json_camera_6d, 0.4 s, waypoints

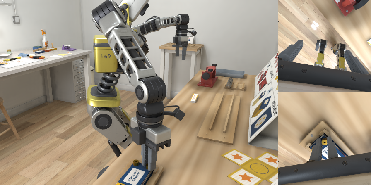R 27 192 657, -1 95 33, 57 27 -77, 14. L 245 -217 1448, -1 94 33, 16 32 -93, 110. Base. Camera 435, 1 -94 -33
{"right": {"position": [0.027, 0.192, 0.657], "rotation": [0.819, -0.183, 0.544, 0.574, 0.271, -0.772], "gripper": 0.014}, "left": {"position": [0.245, -0.217, 1.448], "rotation": [0.987, -0.047, 0.154, 0.161, 0.324, -0.932], "gripper": 0.110}, "base": [0.000, 0.000, 0.000]}

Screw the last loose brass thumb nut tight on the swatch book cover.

{"right": {"position": [0.027, 0.192, 0.657], "rotation": [0.949, -0.098, 0.300, 0.316, 0.312, -0.896], "gripper": 0.007}, "left": {"position": [0.245, -0.217, 1.448], "rotation": [0.987, -0.047, 0.154, 0.161, 0.324, -0.932], "gripper": 0.110}, "base": [0.000, 0.000, 0.000]}
